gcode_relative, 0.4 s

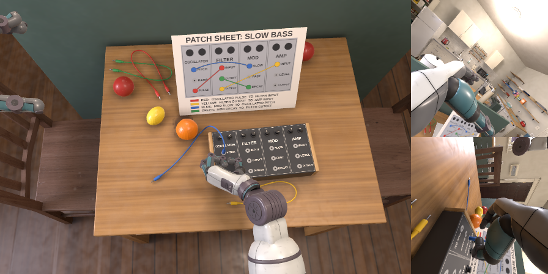R 853 -81 99, 76 28 -58, -31 95 5, 12, tips 24 35 134, 26 81 135, 9 54 92. L 679 205 701, 70 -70 -16, -72 -69 -13, 119, tips 21 13 152, 30 -130 154, 6 -130 154. Base. Camera 535 -169 1154, 32 15 -94, 42 -91 0

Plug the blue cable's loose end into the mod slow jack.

T1 G91 G1 X-23.8 Y-7.7 Z52.7
